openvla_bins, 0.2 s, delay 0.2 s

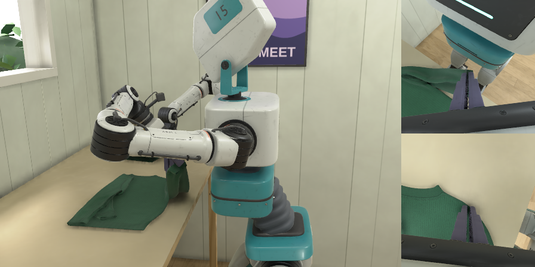R -123 179 1577, 2 97 25, 98 3 -18, 6. L -70 87 1220, 57 73 38, 49 7 -87, 4. Base. Camera 1379, -2 -97 -25

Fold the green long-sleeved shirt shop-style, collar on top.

128 128 128 128 128 128 16 126 118 131 120 109 120 3 128 128 128
